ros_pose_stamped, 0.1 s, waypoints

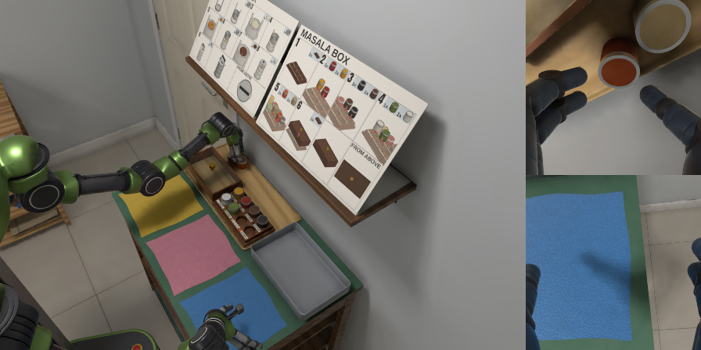R 598 -162 133, 53 21 -82, 37 -93 0, 126, tips 0 -75 146, 12 74 147, -12 74 147. L 721 615 81, 24 -9 -97, 32 95 -1, 45, tips 0 32 145, 12 -30 147, -12 -31 146. Base. Camera 554 -700 1343, 14 68 -72, 98 -20 0
right_pose: {position: {x: 0.5979, y: -0.1615, z: 0.1334}, orientation: {x: -0.937, y: -0.178, z: -0.295, w: 0.056}}
right_gripper: {position: 0.1261}
right_thumb: {thumb_x: 0.0000, thumb_y: -0.0749, thumb_z: 0.1456}
right_index: {index_x: 0.0115, index_y: 0.0736, index_z: 0.1467}
right_middle: {middle_x: -0.0115, middle_y: 0.0736, middle_z: 0.1467}
left_pose: {position: {x: 0.7207, y: 0.6146, z: 0.0810}, orientation: {x: 0.162, y: 0.978, z: -0.025, w: 0.125}}
left_gripper: {position: 0.0454}
left_thumb: {thumb_x: 0.0000, thumb_y: 0.0320, thumb_z: 0.1449}
left_index: {index_x: 0.0115, index_y: -0.0305, index_z: 0.1465}
left_middle: {middle_x: -0.0115, middle_y: -0.0305, middle_z: 0.1465}
base: {forward: 0.0000, left: 0.0000, turn_left: 0.000}

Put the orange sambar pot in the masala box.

right_pose: {position: {x: 0.5980, y: -0.1620, z: 0.1338}, orientation: {x: -0.936, y: -0.180, z: -0.296, w: 0.057}}
left_pose: {position: {x: 0.7237, y: 0.6211, z: 0.0702}, orientation: {x: 0.161, y: 0.978, z: -0.022, w: 0.127}}
left_gripper: {position: 0.0458}
left_thumb: {thumb_x: 0.0000, thumb_y: 0.0322, thumb_z: 0.1450}
left_index: {index_x: 0.0115, index_y: -0.0307, index_z: 0.1465}
left_middle: {middle_x: -0.0115, middle_y: -0.0300, middle_z: 0.1465}
